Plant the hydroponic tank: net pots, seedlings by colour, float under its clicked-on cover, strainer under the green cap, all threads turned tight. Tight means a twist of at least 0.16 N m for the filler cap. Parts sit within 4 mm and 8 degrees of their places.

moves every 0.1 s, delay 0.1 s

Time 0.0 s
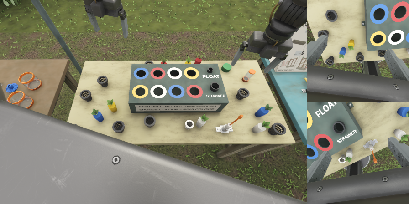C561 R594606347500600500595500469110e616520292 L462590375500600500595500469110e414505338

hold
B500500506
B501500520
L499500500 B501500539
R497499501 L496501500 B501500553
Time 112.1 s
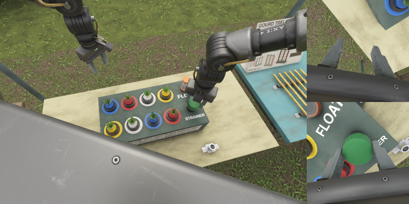C561 R547644327500600500591500458053e589533308 L443624362500600500443500418054e394529338

R500505500
R500504499
hold
hold
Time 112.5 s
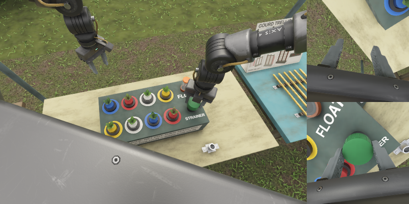C561 R547644327500600501591501458053e589534308 L443624362500600500443500418054e394529338

R500503499
R499502499
hold
R501501498
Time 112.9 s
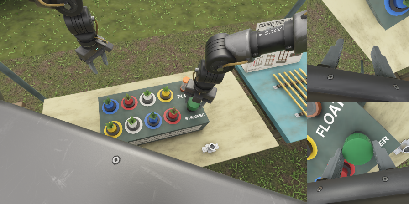C561 R546644327500600500591500458053e589533308 L443624362500600500443500418054e394529338

R502501498
R503501499
hold
R502502501
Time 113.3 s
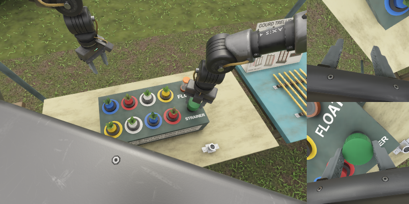C561 R547644327500600500591500459053e589533308 L443624362500600500443500418054e394529338

R501502502
R500502502
R499502501
R499502500
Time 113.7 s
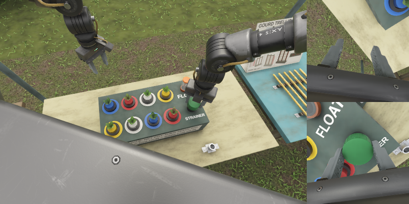C561 R547644328500600500591500459053e589534308 L443624362500600500443500418054e394529338

R498502499
hold
R500502498
R501502499
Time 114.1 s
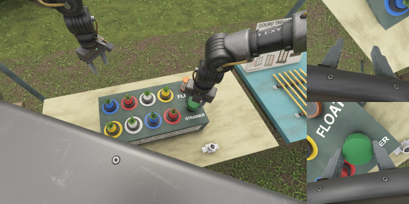C561 R546644327500600500591500458053e589534308 L443624362500600500443500418054e394529338

R502503499
hold
R502504499
hold
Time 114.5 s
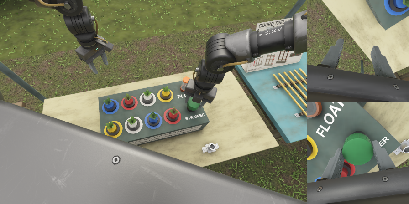C561 R547645327500600500591500458053e589534308 L443624362500600500443500418054e394529338

hold
hold
R499500500
R500501500
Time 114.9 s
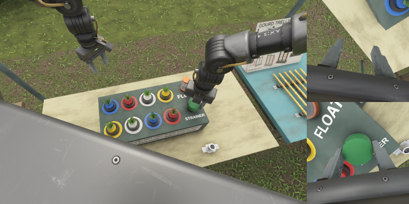C561 R547645327500600500591500458053e589534308 L443624362500600500443500418054e394529338

R500504499
R500505500
R500504500
hold
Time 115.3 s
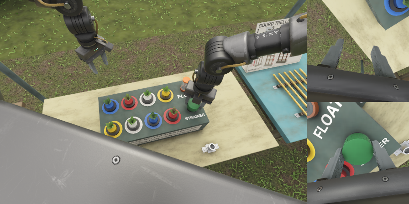C561 R547646327500600500591500459054e589535309 L443624362500600500443500418054e394529338

hold
R499502500
hold
R499502499
hold
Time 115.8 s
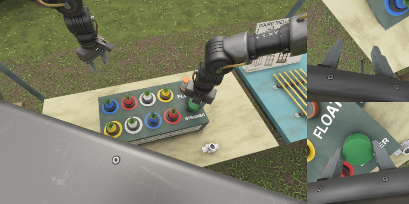C561 R547646327500600500591500458054e589535308 L443624362500600500443500418054e394529338

R501502499
hold
R502499500
R502499501
R501499502
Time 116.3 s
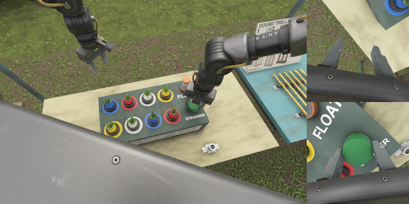C561 R547647327500600500591500459054e589536308 L443624362500600500443500418054e394529338

hold
R500500501
R499500501
R498500500
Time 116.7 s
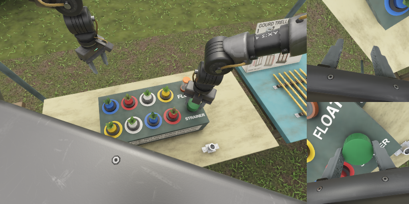C561 R547647327500600500591500459054e588536309 L443624362500600500443500418054e394529338

R498500499
R500500499
R501500499
R501501500
R501502500
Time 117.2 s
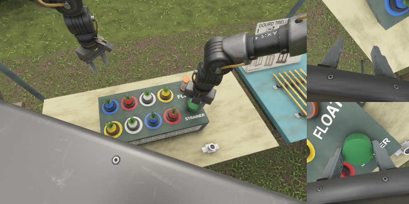C561 R547647327500600500591500459054e588536308 L443624362500600500443500418054e394529338

hold
hold
hold
R500503500500499500492
R500505500500503500500
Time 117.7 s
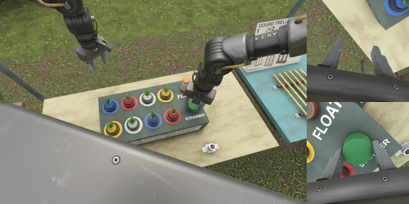C561 R547647327500600500591500459054e588536308 L443624362500600500443500418054e394529338

R500504499500522500500
R501502499500542500500
R501502499500553500500
R501502499500555500500e506511499
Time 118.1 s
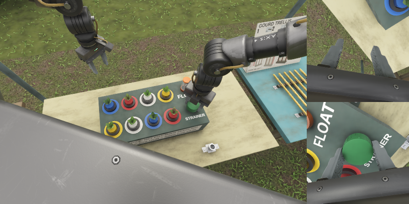C561 R547648327500600500560500420053e591540308 L443624362500600500443500418054e394529338

R501502499500556500500
R501502499500556500500
R501502499500555500500
R501502499500555500500
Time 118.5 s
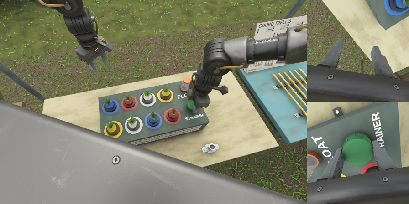C561 R547649327500600500485500401053e594545308 L443624362500600500443500418054e394529338

R501501499500556500500
R501501499500556500500
R500501499500556500500
R500501500500555500500
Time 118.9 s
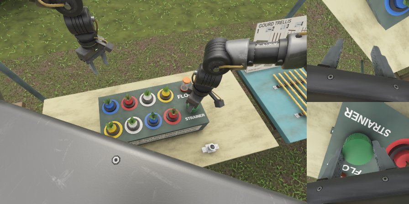C561 R547649327500600500419500442053e596551306 L443624362500600500443500418054e394529338

R500501500500556500500e502511499
R500501500500556500500
R500501500500555500500e502503499
R501501500500555500500e500500500
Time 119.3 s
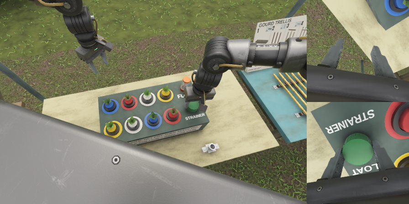C561 R547648327500600500402500518053e597554306 L443623362500600500443500418054e394529338

R501501500500555500500e500500500
R501501500500555500500e500499500
R501501500500555500500
R501501500500554500500e500500500
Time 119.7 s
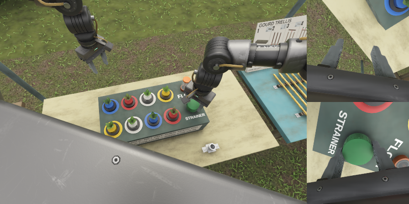C561 R547648327500600500445500583053e598554306 L443624362500600500443500418054e394529338

R501501500500554500500e498499501
R501501500500555500500
R501501500500555500500e500501500
R501501500500556500500e500499500
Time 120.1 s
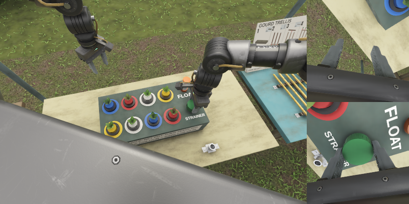C561 R547649327500600500521500598053e597555306 L443624362500600500443500418054e394529338

R501501500500554500500e500499500
R501501500500554500500e500499500
R501501500500555500500
R501501500500555500500
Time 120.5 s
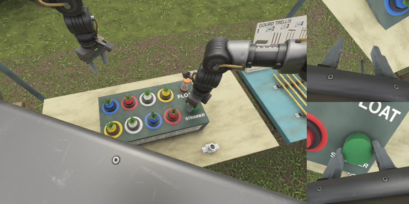C561 R547649327500600500584500554053e598555306 L443624362500600500443500418054e394529338

R501501500500556500500e500501500
R501501500500552500500
R501501500500532500500
R501501500500513500500
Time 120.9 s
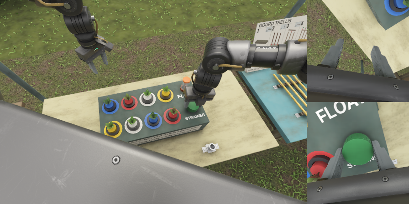C561 R547649327500600500599500489053e598556306 L443624362500600500443500418054e394529338

hold
hold
R501501500500499500510
R501501500500499500507
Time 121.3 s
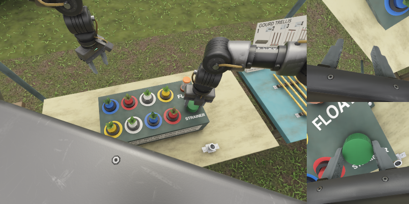C561 R547649327500600500599500486053e598557306 L443624362500600500443500418054e394529338

hold
hold
R500500500500496500500e498496501
R500499500500477500500e499491501
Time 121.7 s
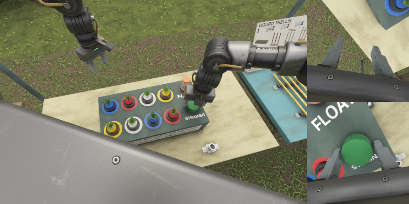C561 R547649327500600500599500489060e598556306 L443624362500600500443500418054e393529338

R499499500500457500500
R499500499500448500500
R500500500500446500500e496487502
R501499500500445500500
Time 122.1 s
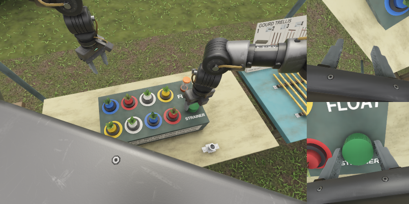C561 R547649327500600500584500554060e596552307 L443624362500600500443500418054e394529338

R500499500500445500500
R499500499500445500500e494488503
R500500499500445500500
R500499500500446500500
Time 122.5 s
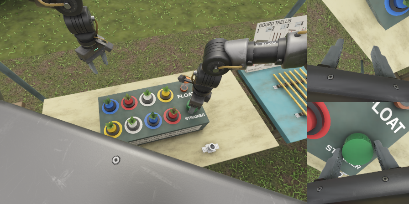C561 R547649327500600500519500598060e594546307 L443624362500600500443500418054e394529338

R500500500500445500500e494487502
R500500500500445500500
R500500499500446500500e491485502
R500500500500446500500
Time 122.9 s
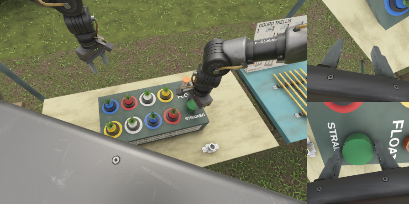C561 R547649327500600500444500583060e591541308 L443624362500600500443500418054e394529338

R500500500500445500500
R501500500500445500500e499497500
R501500499500445500500
R501500499500445500500e501502500
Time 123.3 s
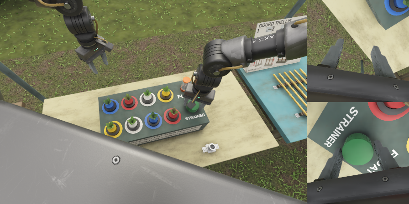C561 R547649327500600500401500517060e589538309 L443624362500600500443500418054e394529338

R500499500500445500500
R500500500500446500500e501502500
R500500500500445500500
R500500500500445501500e503502499
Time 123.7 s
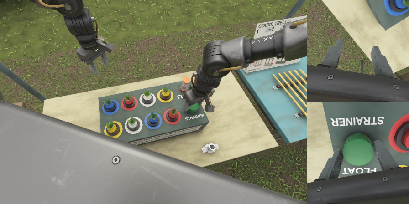C561 R547650327500600500419500441060e589539309 L443625362500600500443500418054e394529338

R500500500500445500500
R500500499500446500500e501502500
R500499500500445500500e500500500
R500500500500445500500e504504499
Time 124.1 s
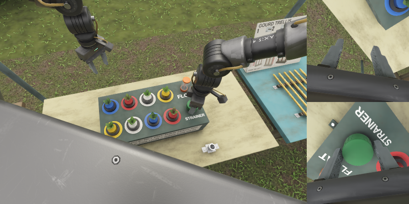C561 R547649327500600500496500400060e589538309 L443624362500600500443500418054e394529338

R501500500500445500500
R501499500500446500500e500499500
R500499500500446500500e500497500
R500500500500445500500
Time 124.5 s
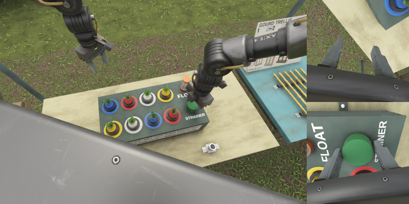C561 R547649327500600500561500420060e589538308 L443623362500600500443500418054e394529338

R501501500500448500500
R500499500500467500500
hold
R500500500
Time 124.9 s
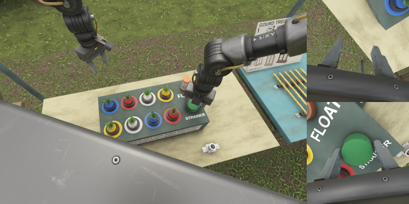C561 R547648327500600500591500459060e587535309 L443623362500600500443500418054e394529337

R500500500500500500492
hold
R500500500500500500492
hold
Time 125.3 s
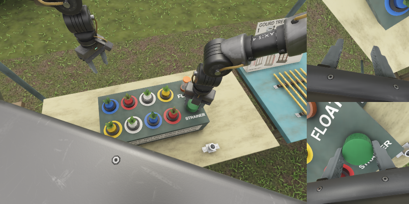C561 R547648327500600500591500459053e587535309 L443623362500600500443500418054e394529337

R501500500500501500492
hold
hold
R501500500500522500500
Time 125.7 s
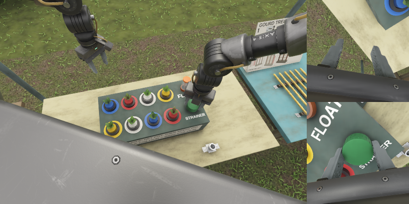C561 R547648327500600500591500459053e587535309 L443623362500600500443500418054e394529338

R501500500500544500500
R501500500500554500500
R501500499500555500500
R501500499500555500500
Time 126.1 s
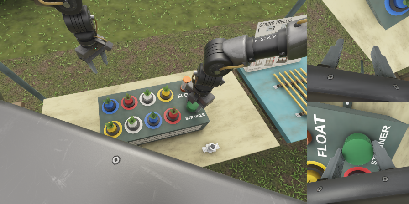C561 R547648327500600500533500406053e591540308 L443623362500600500443500418054e394529337

R501500499500556500500
R501500499500555500500
R501500499500555500500
R501500499500555500500e505511499
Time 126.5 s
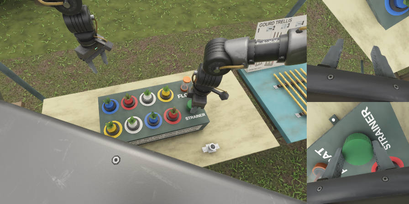C561 R547648327500600500455500411053e594546307 L443623362500600500443500418054e394529337

R501500499500555500500
R501500499500556500500
R501500499500555500500
R501500499500555500500
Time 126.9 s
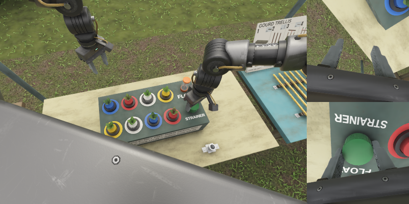C561 R547649327500600500404500471053e597552306 L443624362500600500443500418054e394529337

R501500500500555500500
R500500500500555500500e503509498
R500500500500556500500e500500500
R500500500500555500500e500499500
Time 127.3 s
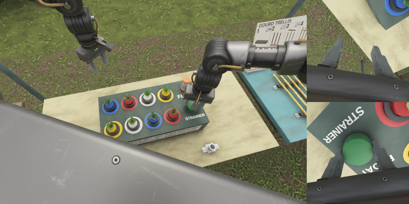C561 R547649327500600500413500549053e597555306 L443624362500600500443500418054e394529338

R500500500500555500500e500498500
R501500500500555500500e500498500
R501500500500555500500
R501500500500556500500e500500500
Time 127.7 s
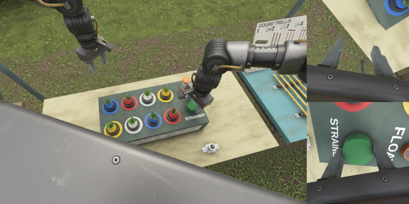C561 R547650327500600500464500593053e598556306 L443624362500600500443500418054e394529338

R501500500500556500500e500500500
R501500500500555500500e499496501
R501500500500555500500e499497501
R501500500500555500500
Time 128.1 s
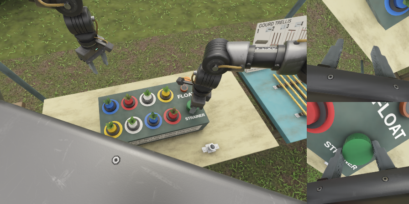C561 R547649327500600500542500591053e597554306 L443624362500600500443500418054e394529338

R501500500500556500500e500500500
R501500500500556500500
R501500500500556500500e501505499
R501500500500555500500
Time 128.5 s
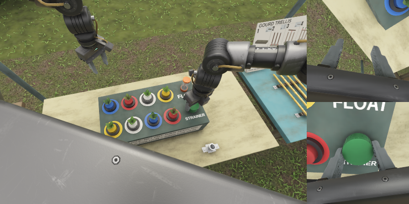C561 R547650327500600500595500532053e598557306 L443624362500600500443500418054e394529338

R501500500500551500500
R501500500500533500500
hold
R501500500500502500500
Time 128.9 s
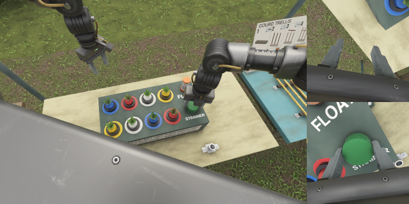C561 R547650327500600500599500483053e599560305 L443624362500600500443500418054e394529338

hold
R501500500500500500510
R501500500500499500507
hold
hold
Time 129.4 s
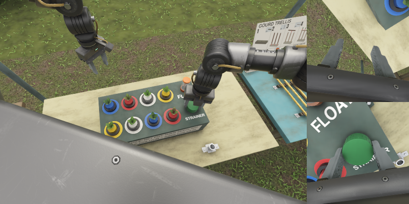C561 R547650327500600500598500483063e599560305 L443624362500600500443500418054e394529338

R500500500500496500500
R500500499500479500500e498493502
R499500499500461500500
R499500500500452500500
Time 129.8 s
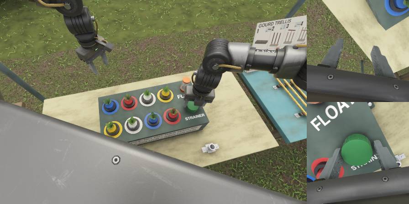C561 R547650327500600500600500503060e598558305 L443624362500600500443500418054e394529338

R500500500500450500500
R500500500500449500500e497487502
R500500500500450500500
R500500500500450500500
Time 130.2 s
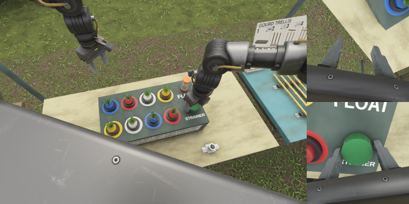C561 R547650327500600500573500569060e596553306 L443624362500600500443500418054e394529338

R500500500500450500500
R500499500500450500500e494487503
R500499499500450500500
R500499500500449500500
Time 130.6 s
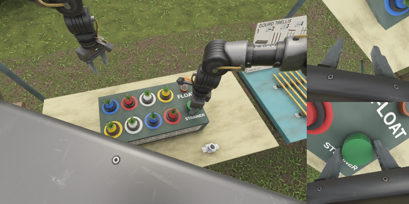C561 R547650327500600500509500600060e594549307 L443624362500600500443500418054e394529338

R500500499500449500500e494488502
R500500500500449500500
R500500500500453500500
R500499500500470501500
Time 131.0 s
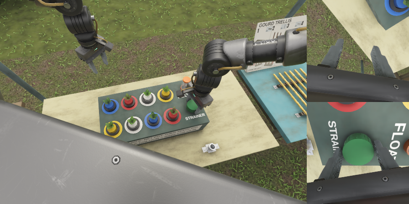C561 R547649327500600500434500575060e592543308 L443623362500600500443500418054e394529338

hold
hold
R500500500500500500492
hold
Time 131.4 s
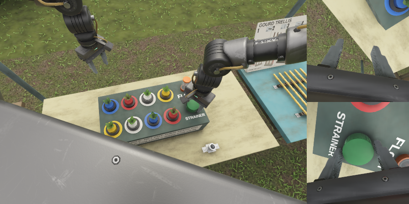C561 R547649327500600500426500567060e592543308 L443623362500600500443500418054e393529338

hold
R500500499500501500492
hold
hold
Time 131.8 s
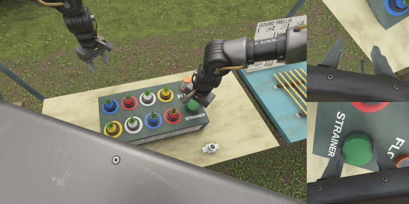C561 R547649327500600500426500568053e592543308 L443623362500600500443500418054e394529337

R500500499500503500500
R500500500500522500500e502502500
R500500500500543500500
R500500500500552500500
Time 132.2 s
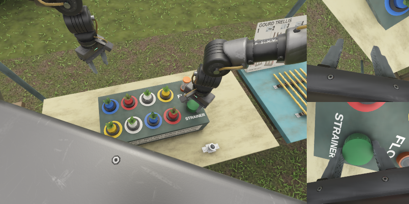C561 R547651327500600500450500587053e593546308 L443625362500600500443500418054e394529338

R500500500500555500500
R500500500500555500500e506513498
R501500500500556500500
R501500500500556500500e503511499
